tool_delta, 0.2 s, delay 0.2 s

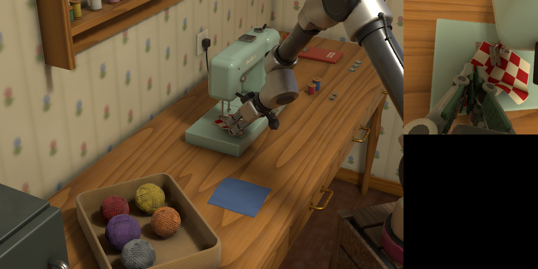R 104 842 1551, -48 73 48, 70 0 71, 3. Camera 1678, 0 49 87, 100 0 0

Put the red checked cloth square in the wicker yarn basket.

R469500434503501498502
